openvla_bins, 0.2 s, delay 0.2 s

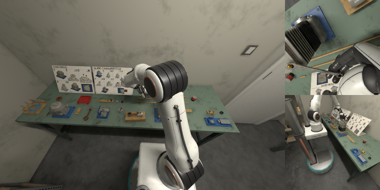R 118 -42 828, 91 -19 37, -16 67 72, 28, tips 21 42 176, 34 91 178, 9 91 178, -14 57 94, -30 56 84. Base. Head 3 49. Camera 1632, 0 -65 -76

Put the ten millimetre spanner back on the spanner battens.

125 130 127 126 123 121 52 128 128 128 128 128 128 128 128 128 128 128 128 128 128 128 128 128 128 128 128
